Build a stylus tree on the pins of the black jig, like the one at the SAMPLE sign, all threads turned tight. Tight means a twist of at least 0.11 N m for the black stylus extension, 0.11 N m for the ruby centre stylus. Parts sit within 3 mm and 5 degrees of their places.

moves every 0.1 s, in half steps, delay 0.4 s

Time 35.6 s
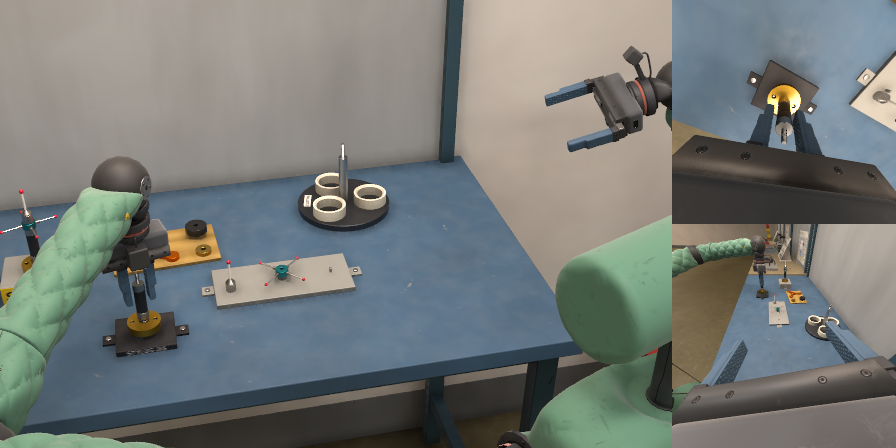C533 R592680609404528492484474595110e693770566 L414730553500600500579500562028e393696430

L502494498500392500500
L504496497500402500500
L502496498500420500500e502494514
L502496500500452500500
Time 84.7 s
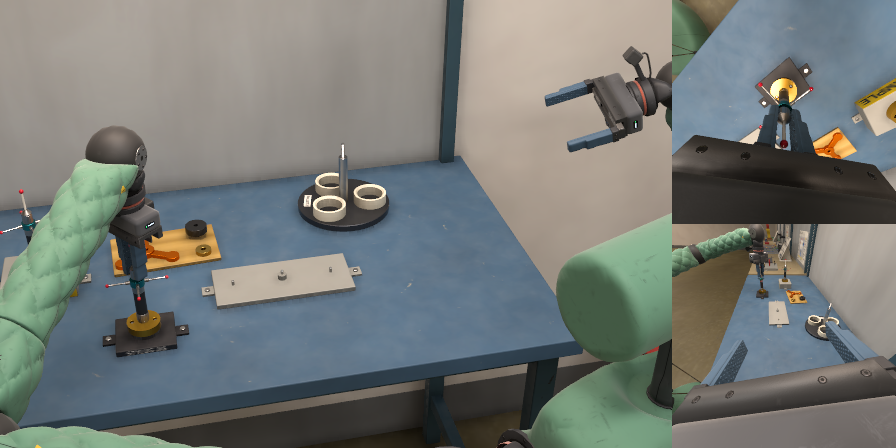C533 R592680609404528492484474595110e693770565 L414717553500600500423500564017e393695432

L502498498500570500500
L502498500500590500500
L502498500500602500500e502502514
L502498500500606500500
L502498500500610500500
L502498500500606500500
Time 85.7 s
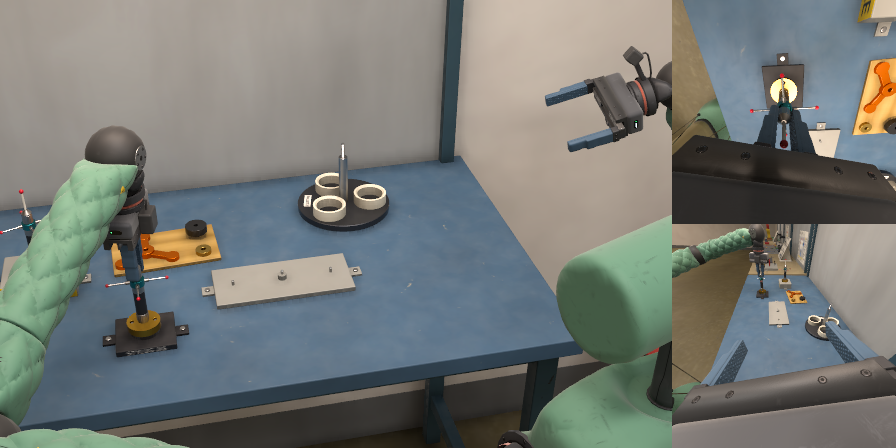C533 R592680609404528492484474595110e693770566 L414717553500600500527500596017e393697433

L502498500500608500500
L502498500500606500500e502498512
L504498497500606500500
L504498497500606500500
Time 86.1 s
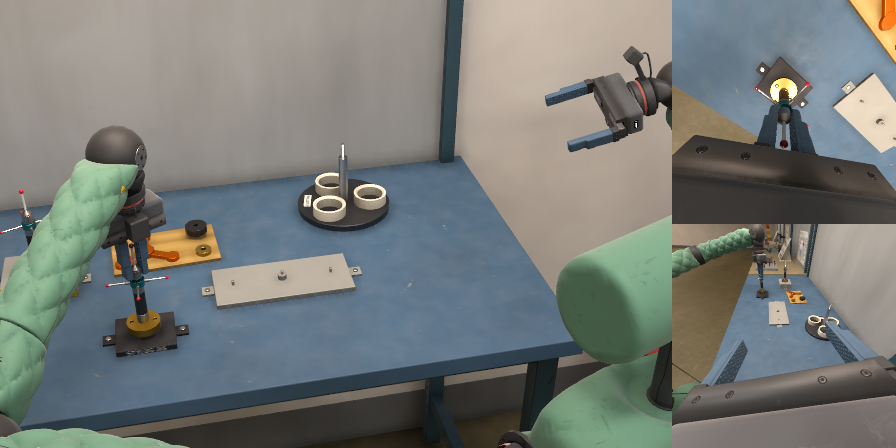C533 R592680609404528492484474595110e693770566 L414718553500600500589500547017e393697433

L502498498500608500500
L502498498500608500500
L504498497500608500500e502498514
L504498497500608500500
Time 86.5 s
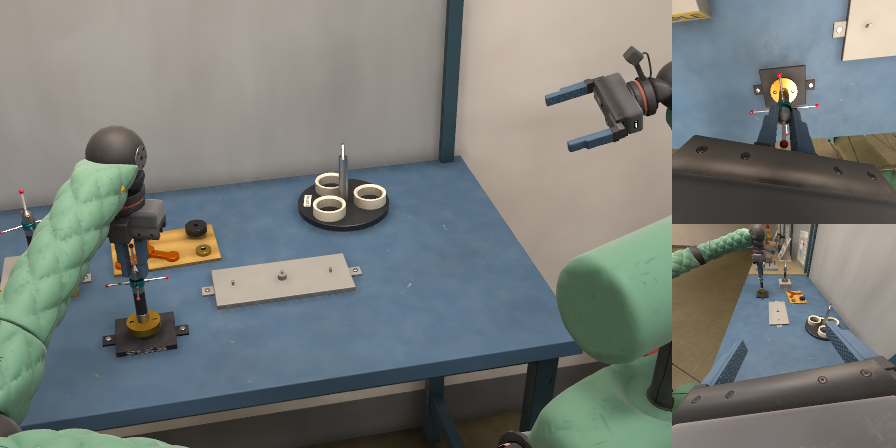C533 R592680609404528492484474595110e693770566 L414718553500600500595500468017e393697433

L502498498500606500500
L502498498500606500500
L502498498500608500500
L502498498500608500500e502498514
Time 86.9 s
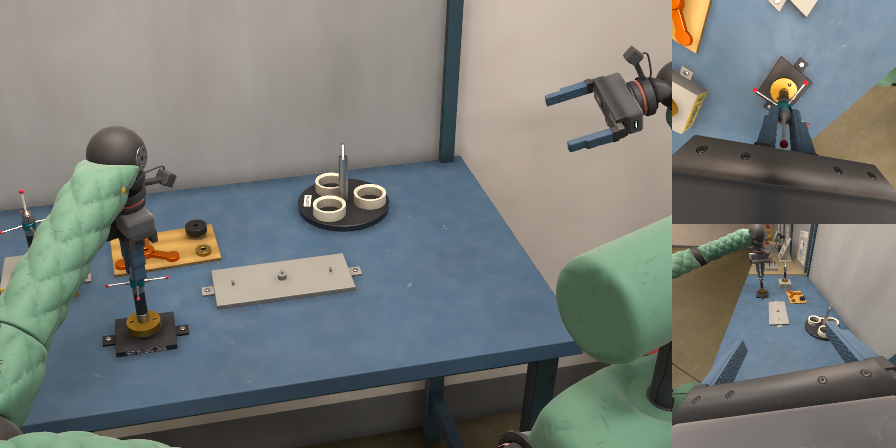C533 R592680609404528492484474595110e693770566 L414718553500600500541500409017e393698433

L502498498500606500500
L502498498500606500500
L502498498500606500500
L502498498500598500500
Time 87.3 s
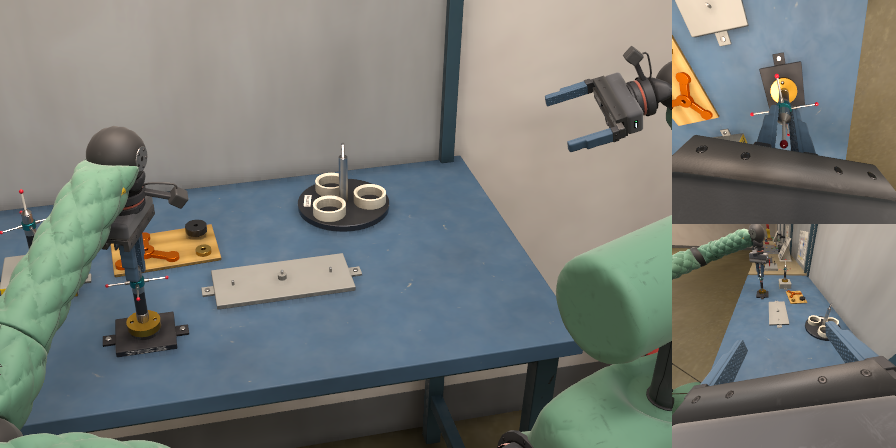C533 R592680609404528492484474595110e693770566 L414718553500600500462500408017e393699433

L502498498500580502500e502496514
L502498500500548502500
hold
L502498498
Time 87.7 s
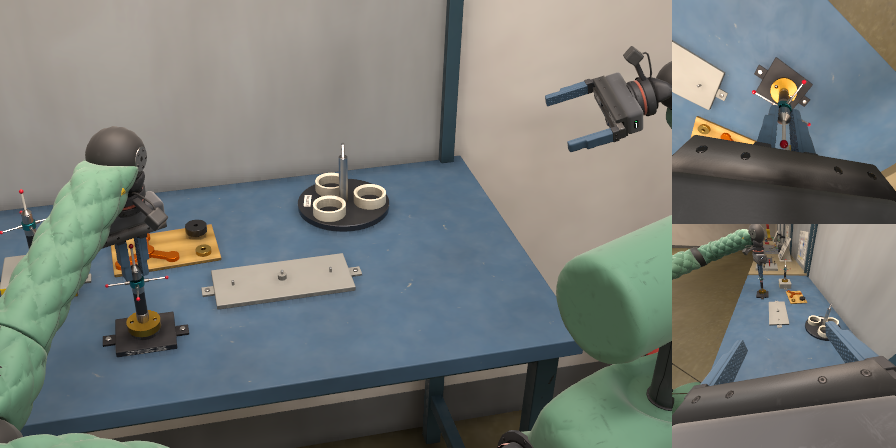C533 R592680609404528492484474595110e693770566 L414718553500600500407500463017e393700433

hold
L502496500500500500500
hold
hold
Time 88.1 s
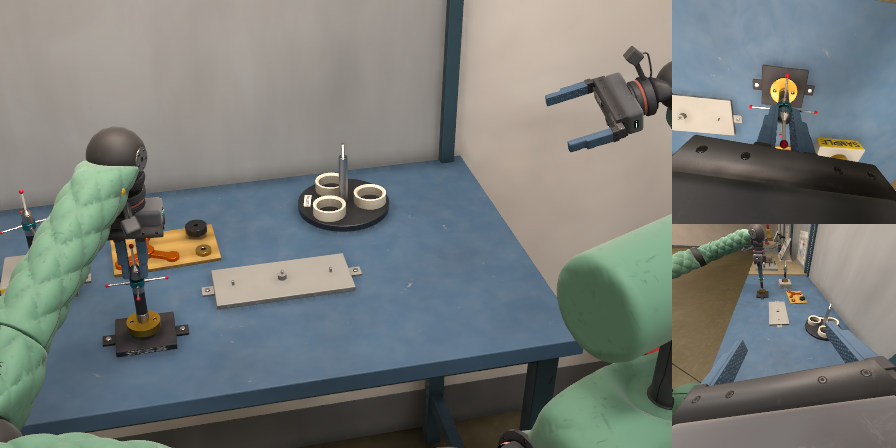C533 R592680609404528492484474595110e693770566 L414718553500600500400500492017e393699433

hold
L502498498500492500510
L502498498500482500509
L504498497500462502500
L504498497500440502500
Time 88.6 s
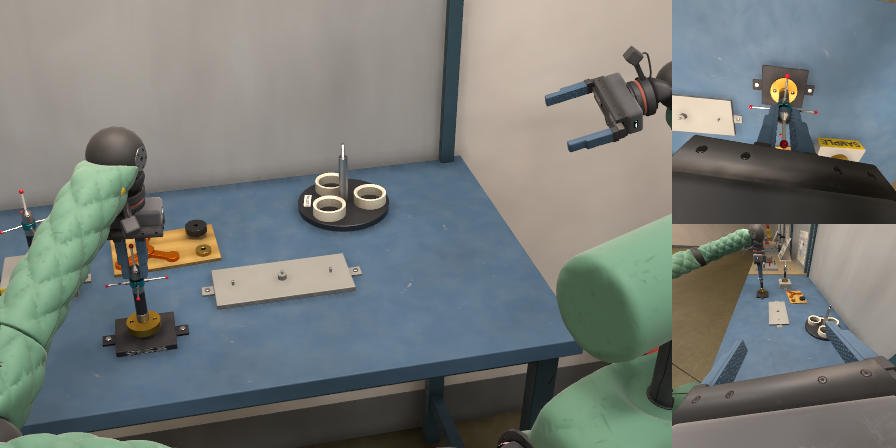C533 R592680609404528492484474595110e693770566 L414718553500600500400500492017e393699433

L502496500500420500500
L502496500500406500500e502496512
L504496499500400500500
L504494497500396500500
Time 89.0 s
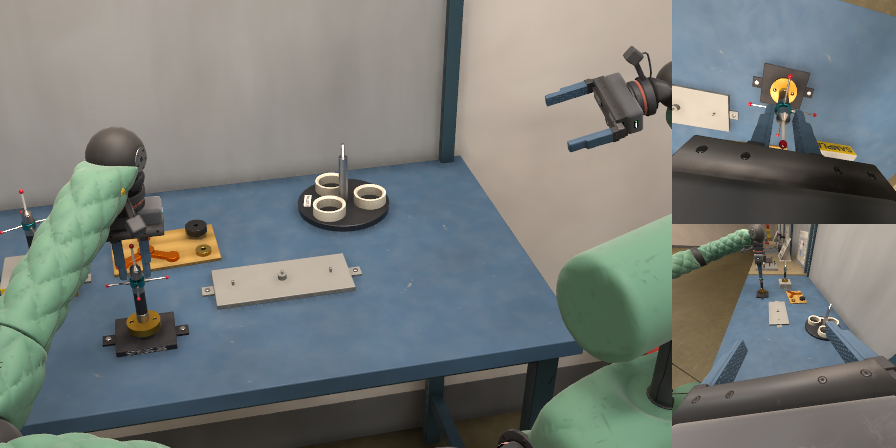C533 R592680609404528492484474595110e693770566 L414718553500600500404500470026e393699433

L502496498500398500500
L502496500500396500500e501496510
L504496499500398500500
L504496497500398500500
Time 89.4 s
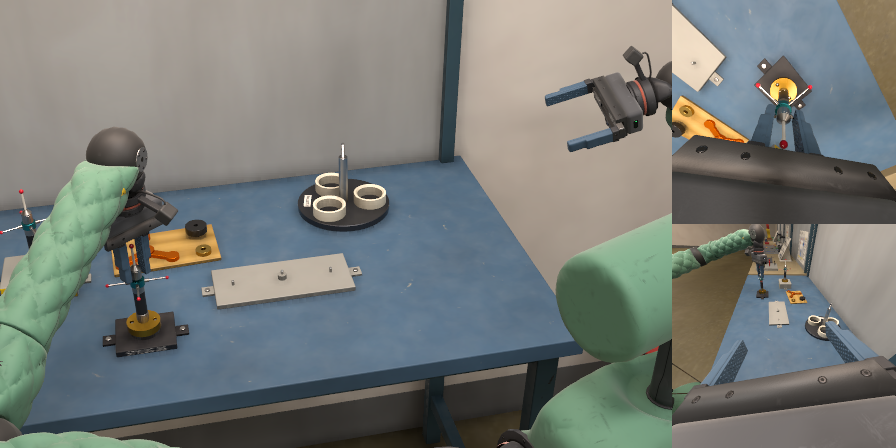C533 R592680609404528492484474595110e693770566 L414718553500600500446500416026e393699433

L502498498500398500500
L502496500500398502500e501498510
L502496500500398502500
L504496499500398500500
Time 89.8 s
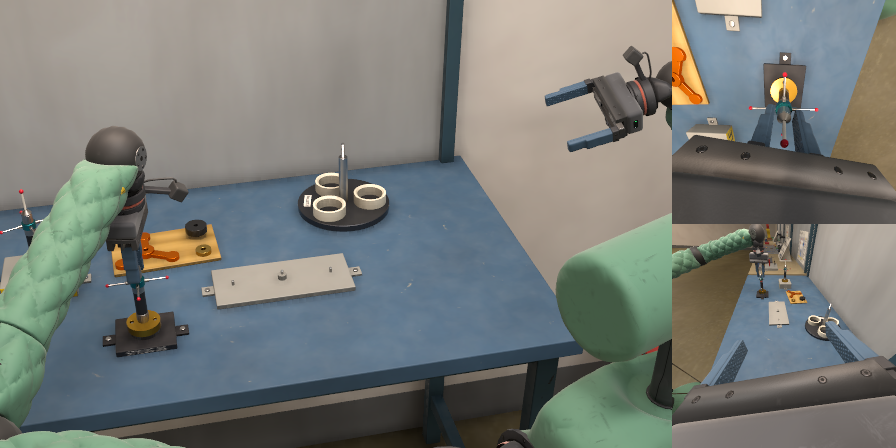C533 R592680609404528492484474595110e693770565 L414718553500600500522499402026e393698433

L502496498500398500500e501498510
L502496498500398500500
L504494497500400500500
L504496499500400500500e502496512
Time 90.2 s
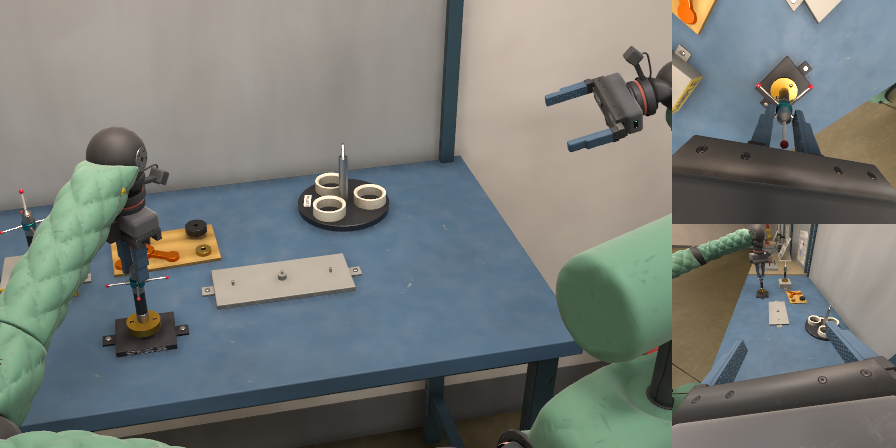C533 R592680609404528492484474595110e693770566 L414718553500600500584500446026e393698433

L502496500500398502500
L502496498500396502500
L502498498500398500500
L502496500500396500500e502498512
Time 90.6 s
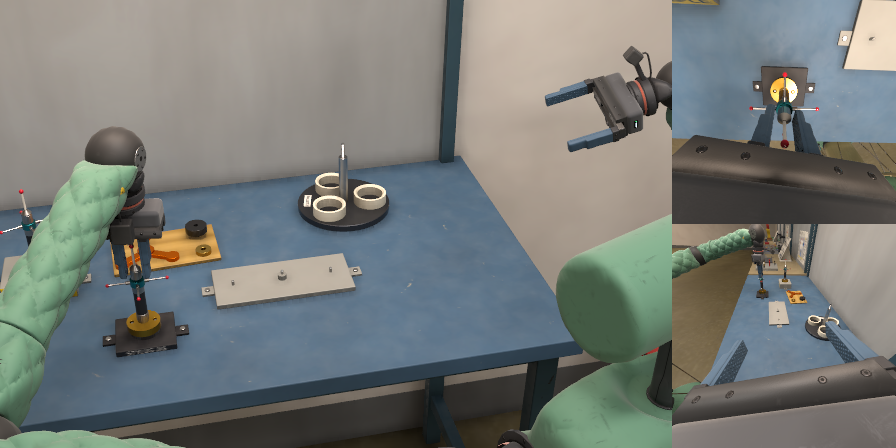C533 R592680609404528492484474595110e693770566 L414718553501600500598499520026e393697433

L502496500500398500500
L504496499500398500500
L504496497500398500500e501496510
L504496497500400500500
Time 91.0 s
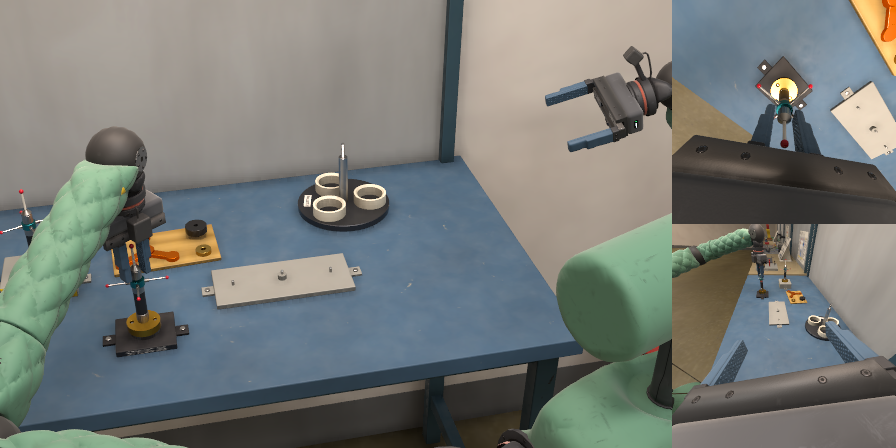C533 R592680609404528492484474595110e693770566 L414718553500600500556500583026e393696433

L502496498500410500500
L502496500500424500500
L502496500500454500500
hold
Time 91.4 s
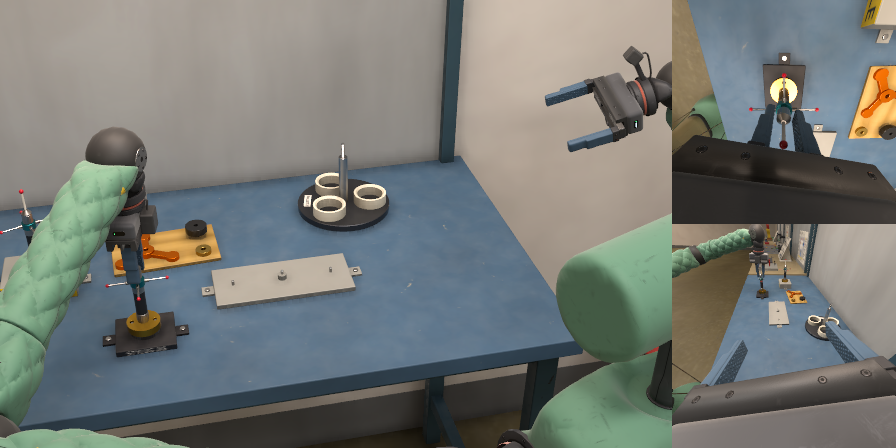C533 R592680609404528492484474595110e693770566 L414718553500600500481500598026e393696432

hold
hold
hold
L504496497500500502474
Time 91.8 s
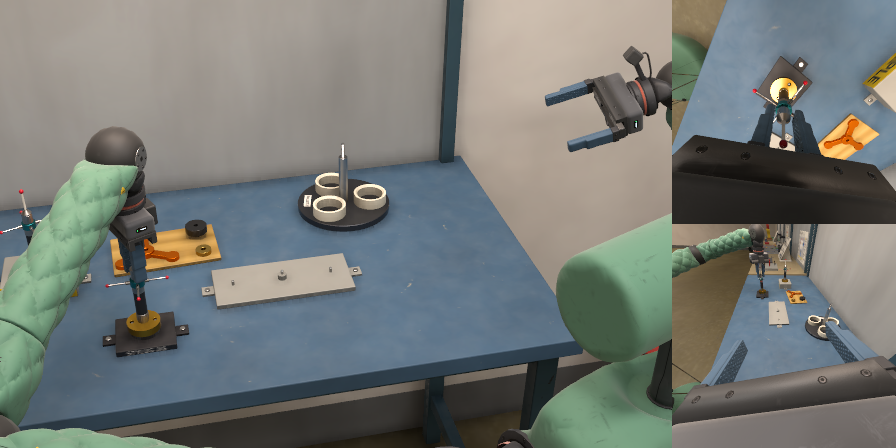C533 R592680609404528492484474595110e693770565 L414718553500600500439500580026e393696432

hold
L502496500500500500500
hold
L502496500500506500500
L502496498500532500500e501498510
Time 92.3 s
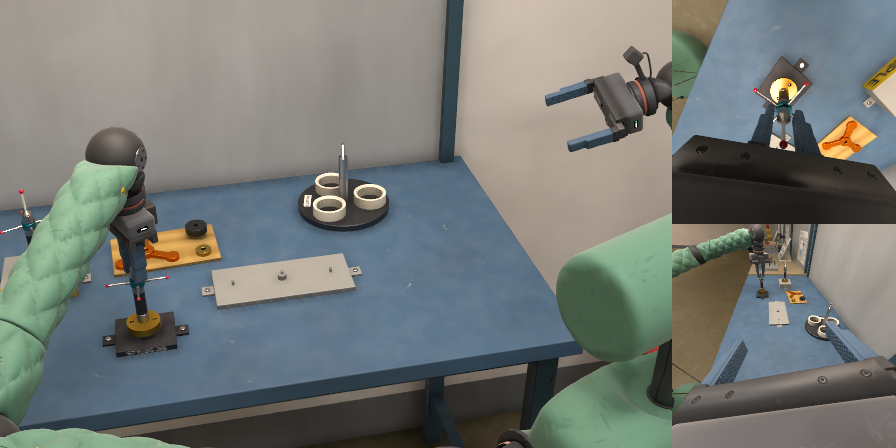C533 R592680609404528492484474595110e693770565 L414718553500600500440500580026e393696432

L502496498500564500500
L504496499500586500500
L504496499500598502500e502498512
L504496499502600500500
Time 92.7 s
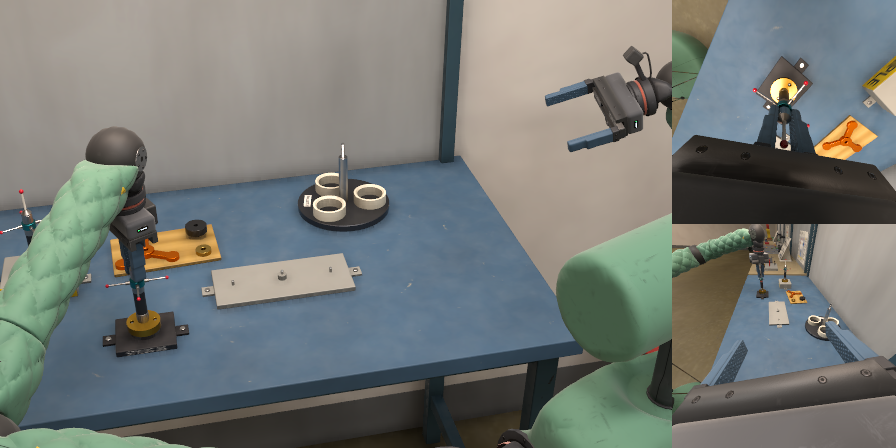C533 R592680609404528492484474595110e693770566 L414718553500600500444500583017e393696432

L502496498502600500500
L502496500500602500500
L502496500500604500500
L504496499502604500500e501498510
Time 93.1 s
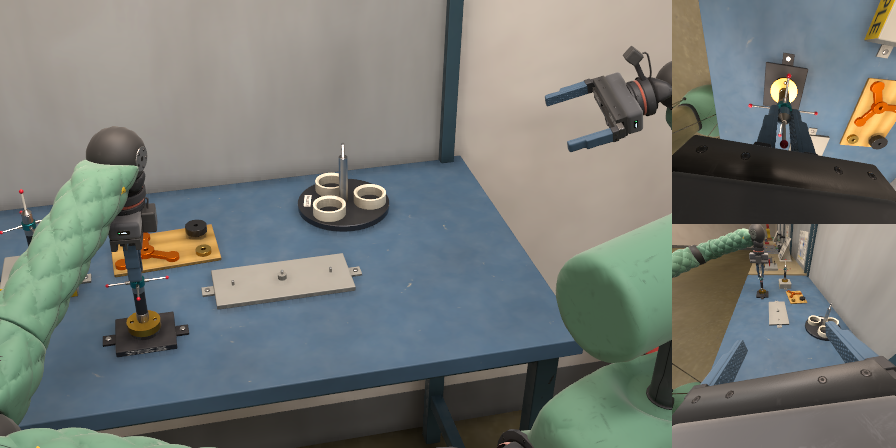C533 R592680609404528492484474595110e693770566 L414718553500600500507500600017e393696432

L504496497502604500500
L504496497502602500500
L502496500500604500500
L502496500500604500500
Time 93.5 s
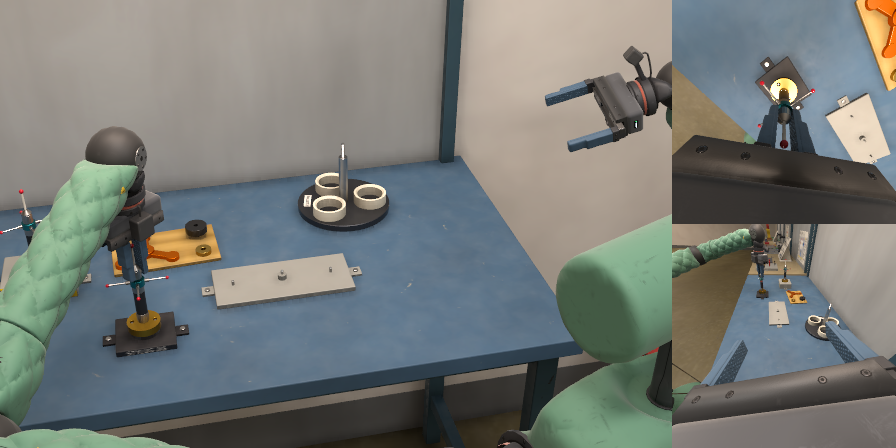C533 R592680609404528492484474595110e693770566 L414718553501600500575500567017e393696433

L504496497500602500500e502500512
L504496497502604500500
L502496498500604500500
L502496498500602500500
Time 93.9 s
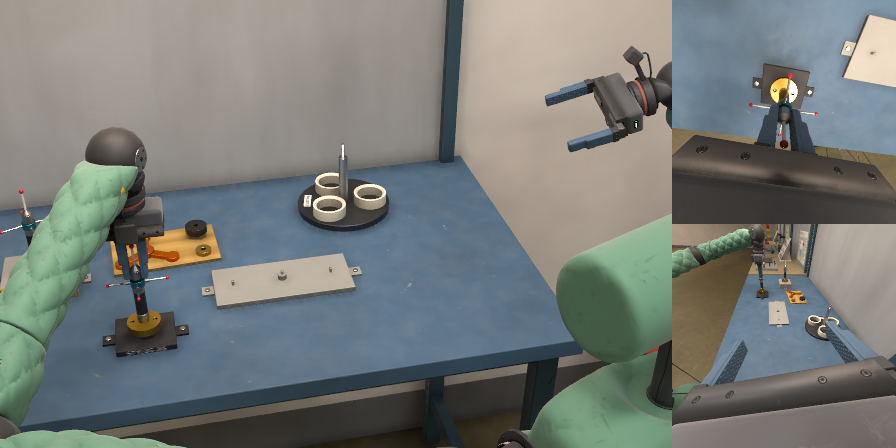C533 R592680609404528492484474595110e693770566 L414718553501600500600499495017e393698433

L502496498500604500500e502500512
L502496498500602500500
L502496498500604500500
L504498499500604500500
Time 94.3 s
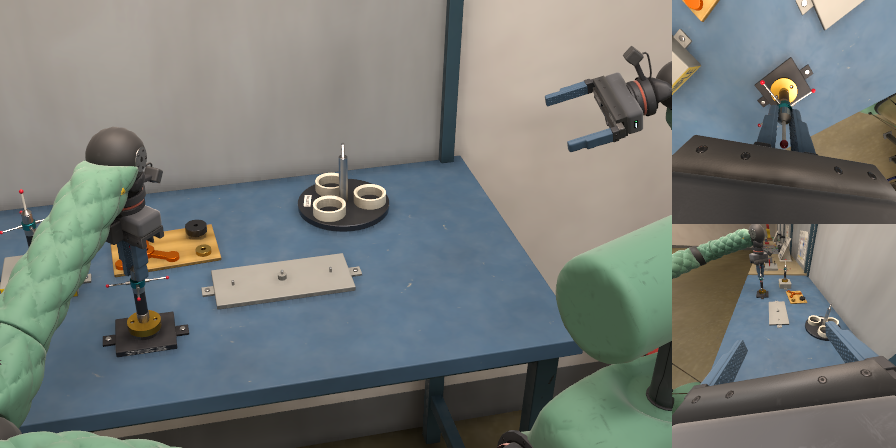C533 R592680609404528492484474595110e693770566 L414718553501600500567499426017e393698433

L504496497500604500500
L502496498500602500500e502498512
L502496498500602500500
L502496498500602502500
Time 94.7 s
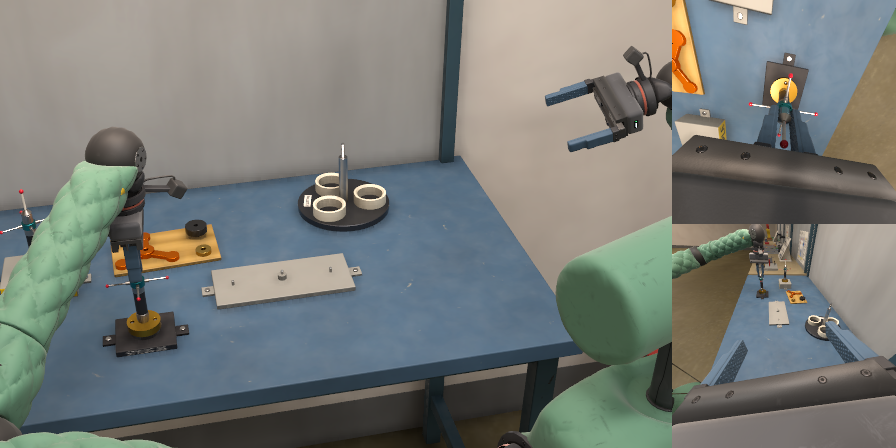C533 R592680609404528492484474595110e693770566 L414718553501600500495500400017e393699433

L502496500500600502500
L502496500500592500500
L504496499500576500500e502496516
L504496497500546500500
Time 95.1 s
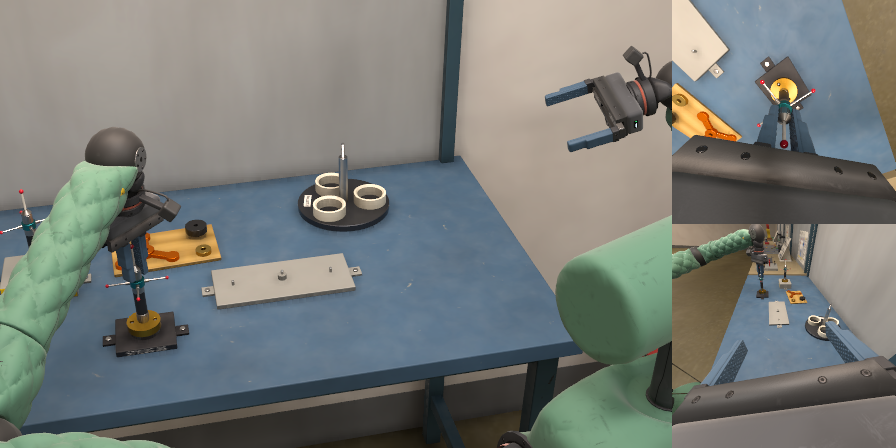C533 R592680609404528492484474595110e693770566 L414718553500600500426500432017e393699433

hold
L502496498500502500500
hold
L502496500500498500510
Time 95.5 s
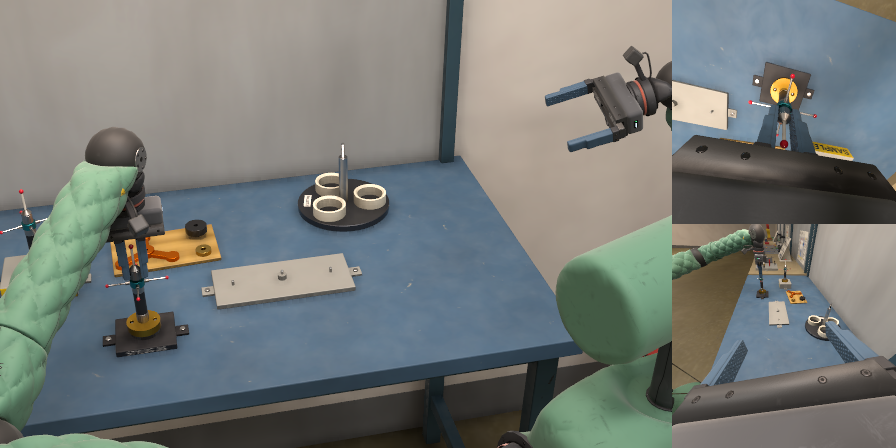C533 R592680609404528492484474595110e693770566 L414718553500600500401500488017e393699433

L504496499500492502509
L504496497500484502500
L502496498500464500500
L502496500500442500500
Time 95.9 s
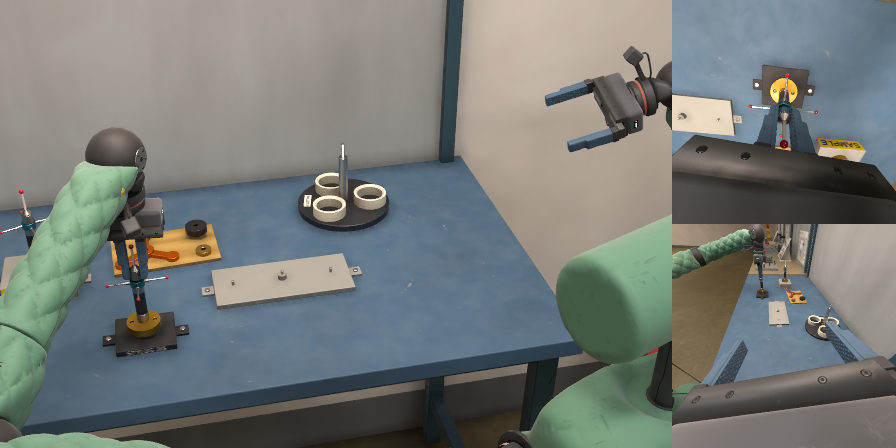C533 R592680609404528492484474595110e693770566 L414718553500600500400500491017e393699433

L504496499500420500500
L504496497500406500500
L502496498500400500500e501496510
L502496500500400500500
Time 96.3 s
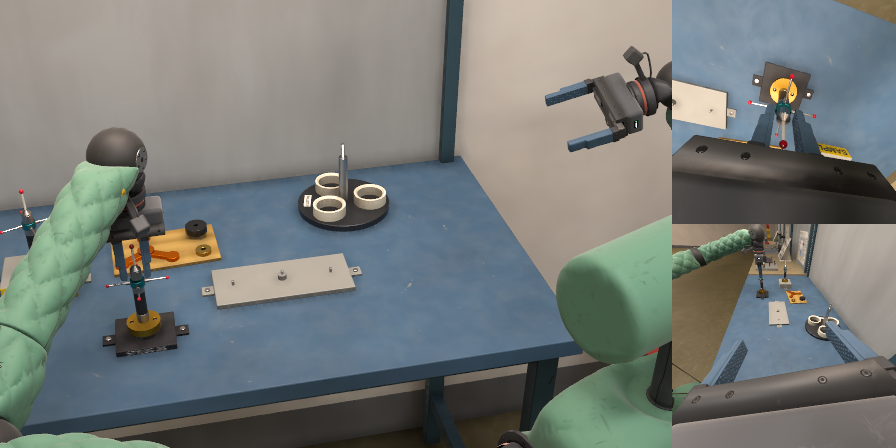C533 R592680609404528492484474595110e693770566 L414718553500600500407500464026e393699433

L504496499500398500500
L504498497500398500500
L502496498500398500500e501496510
L502496500500398500500
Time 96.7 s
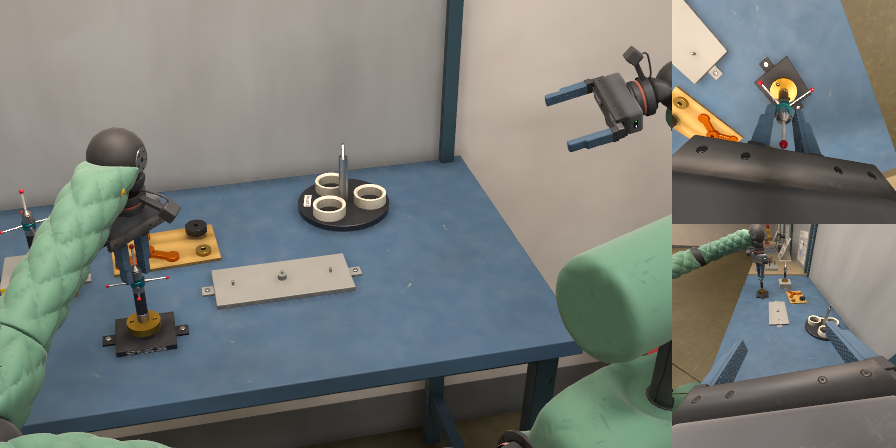C533 R592680609404528492484474595110e693770566 L414718553500600500456500410026e393698433

L502496500500398500500
L502496498500398502500
L502496498500398502500e501498508
L504496499500398500500
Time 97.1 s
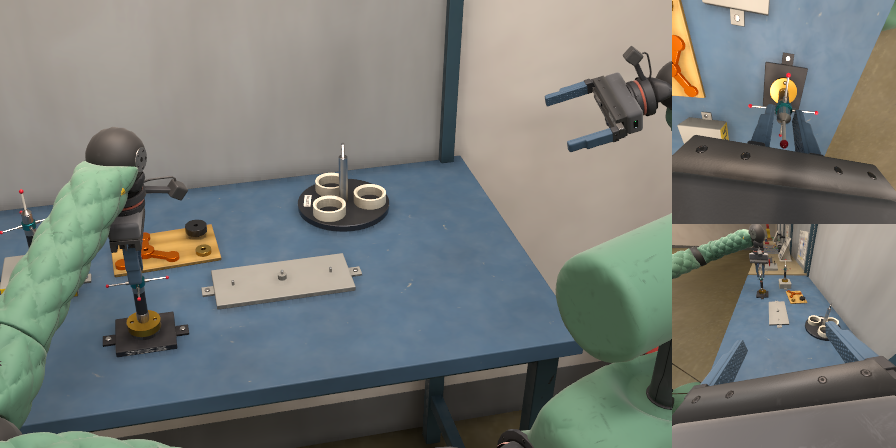C533 R592680609404528492484474595110e693770566 L414718553501600500531500405026e393698433

L504496499500398500500
L504496497500398500500e501498510
L502496498500398500500
L502494498500398500500
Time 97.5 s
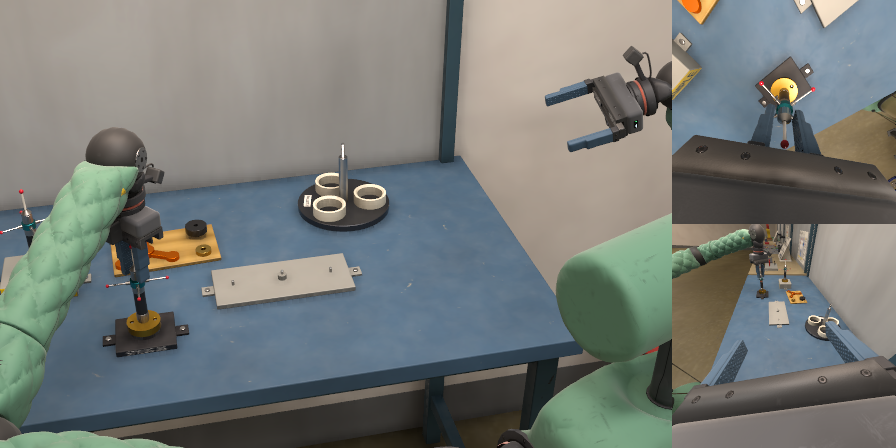C533 R592680609404528492484474595110e693770566 L414718553500600500589500454026e393698433

L502496500500396500500e502496512
L502496500500398502500
L504496497500398502500
L504498497500396500500
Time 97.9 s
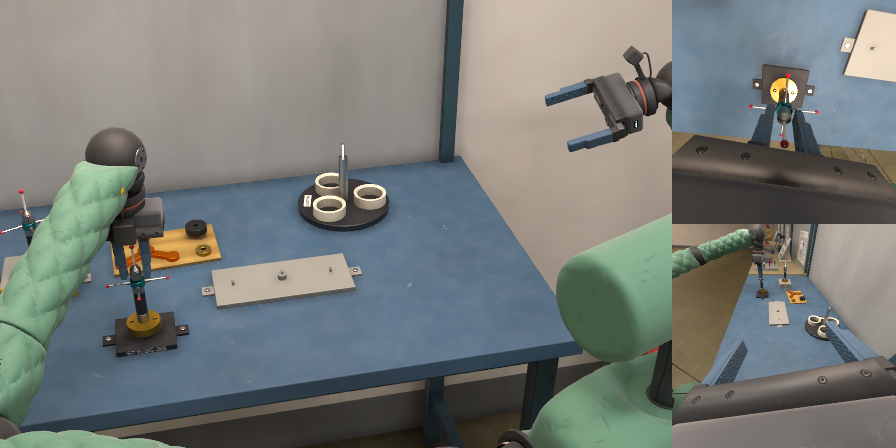C533 R592680609404528492484474595110e693770566 L414718553501600500595499530026e393697433

L502496500500398500500e502496512
L502496500500398500500
L504494497500400500500
L502496498500400500500e502498512
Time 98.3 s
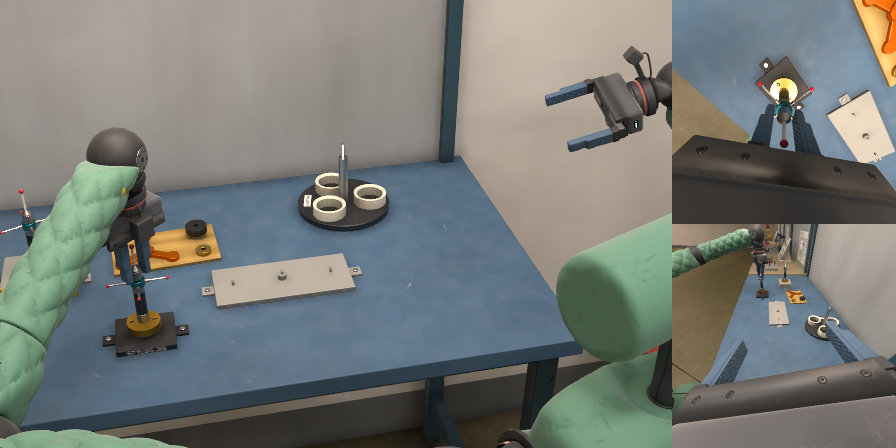C533 R592680609404528492484474595110e693770565 L414718553500600500548500588026e393697432

L502496500500406500500
L502496500500420500500
L504496497500456500500
L504496497500486500500
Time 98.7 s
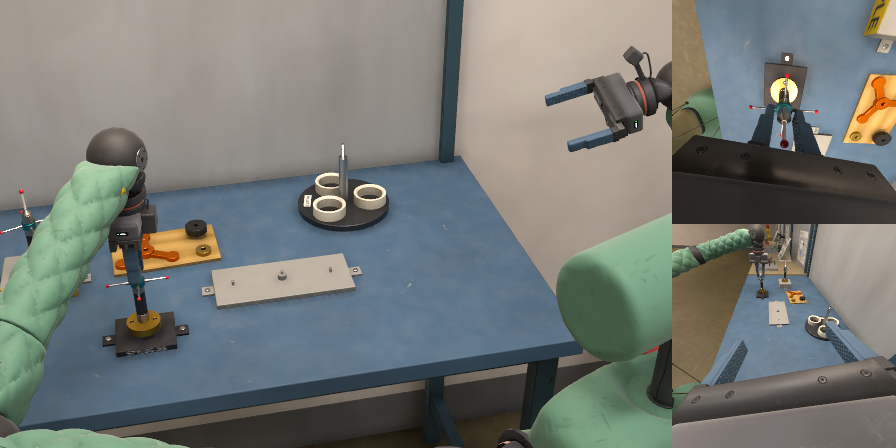C533 R592680609404528492484474595110e693770565 L414718553500600500473500596026e393696432

hold
hold
L502496500500500500474
hold
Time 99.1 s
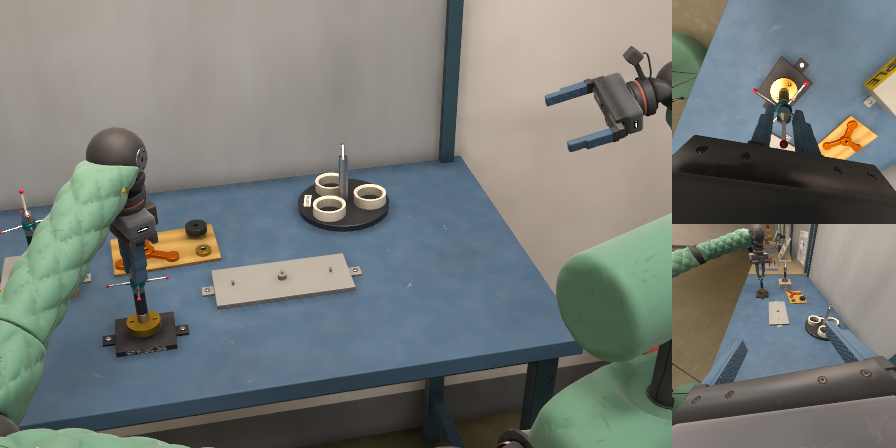C533 R592680609404528492484474595110e693770565 L414718553500600500439500580026e393696432

hold
hold
L502496498500518502500
L502496498500550502500e502498512
L502496498500576500500
